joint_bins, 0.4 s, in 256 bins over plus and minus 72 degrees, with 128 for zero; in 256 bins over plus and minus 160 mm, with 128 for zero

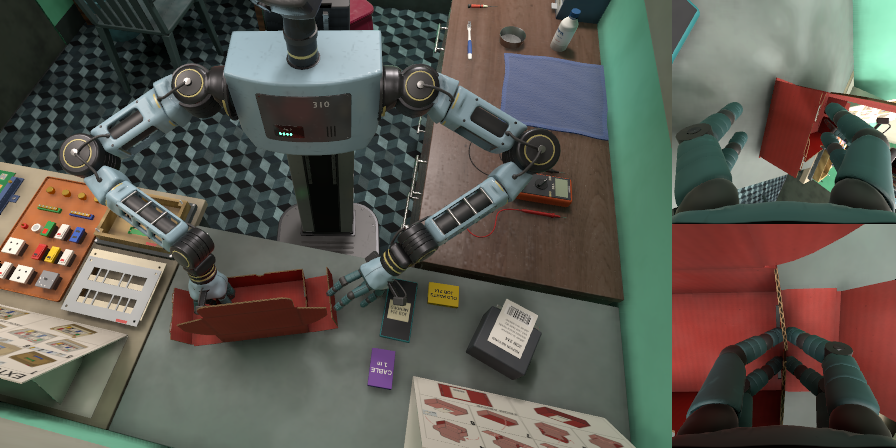R joints 64 63 -87 120 -125 68 -35, 455 -221 835, 31 4 -95, 13 -99 0, 0, tips 18 -6 130, 19 8 131, -19 7 130, -19 -7 130. L joints 58 68 -86 124 -109 27 -8, 429 98 872, 34 -66 -66, 31 -59 75, 86, tips 19 51 131, 19 -51 131, -19 -51 131, -19 52 131. Torso joints 687. Base. Camera 748 105 1834, -47 -4 -88, -3 100 -3

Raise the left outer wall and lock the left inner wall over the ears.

128 128 128 128 128 128 128 0 128 128 128 128 128 128 128 128 128 128 128 128 122 116 132 124 111 129 143 197 128 128 128 128 128 128 128 128 128 128 128 128 128 128 128 128
